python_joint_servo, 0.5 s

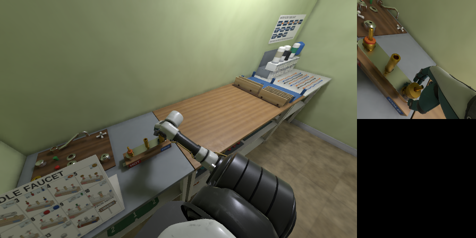R joints 3 32 115 25 -77 13, 452 -358 103, 0 -2 -100, 100 -1 0, 47, tips 15 16 124, 24 78 125, 6 78 125, -10 41 64, -21 39 59. Torso joints 440. Base. Head -48 42. Camera 47 -67 689, 50 -55 -67, -74 -67 0
arm.servo_j([0.045, 0.562, 2.000, 0.445, -1.346, 0.231])
arm.gripper.move(0.047)
arm.move_thumb(0.015, 0.016, 0.124)
arm.move_index(0.024, 0.078, 0.125)
arm.move_middle(0.006, 0.078, 0.125)
arm.move_ring(-0.010, 0.041, 0.064)
arm.move_little(-0.021, 0.039, 0.059)
torso.move(0.440)
base.move(0.000, 0.000, 0.000)
head.move(-0.837, 0.733)

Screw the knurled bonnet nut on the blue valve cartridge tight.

arm.servo_j([0.237, 0.746, 1.729, 1.241, -1.468, -0.784])
arm.gripper.move(0.046)
arm.move_thumb(0.015, 0.017, 0.124)
arm.move_index(0.024, 0.077, 0.125)
arm.move_middle(0.006, 0.077, 0.125)
arm.move_ring(-0.010, 0.040, 0.066)
head.move(-0.835, 0.733)
